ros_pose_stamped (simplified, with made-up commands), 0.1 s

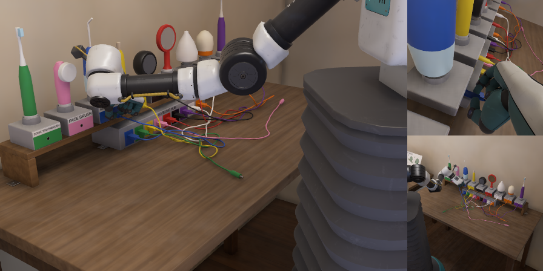R 518 -488 94, 28 -24 -93, -65 -76 0, 0, tips 16 36 106, 18 56 109, 7 45 63, -10 43 55, -22 42 51. Base. Camera 389 734 533, -7 -92 -38, -100 8 -1
pose: {position: {x: 0.5177, y: -0.4882, z: 0.0936}, orientation: {x: 0.921, y: -0.343, z: 0.175, w: 0.067}}
gripper: {position: 0.0000}
thumb: {thumb_x: 0.0163, thumb_y: 0.0362, thumb_z: 0.1059}
index: {index_x: 0.0184, index_y: 0.0561, index_z: 0.1086}
middle: {middle_x: 0.0068, middle_y: 0.0453, middle_z: 0.0626}
ring: {ring_x: -0.0104, ring_y: 0.0434, ring_z: 0.0555}
little: {little_x: -0.0219, little_y: 0.0418, little_z: 0.0509}
base: {forward: 0.0000, left: 0.0000, turn_left: 0.000}

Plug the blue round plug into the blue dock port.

pose: {position: {x: 0.5183, y: -0.4880, z: 0.0935}, orientation: {x: 0.921, y: -0.343, z: 0.172, w: 0.066}}
gripper: {position: 0.0038}
thumb: {thumb_x: 0.0163, thumb_y: 0.0322, thumb_z: 0.1059}
index: {index_x: 0.0174, index_y: 0.0601, index_z: 0.1086}
middle: {middle_x: 0.0068, middle_y: 0.0453, middle_z: 0.0627}
ring: {ring_x: -0.0105, ring_y: 0.0435, ring_z: 0.0551}
little: {little_x: -0.0219, little_y: 0.0418, little_z: 0.0506}
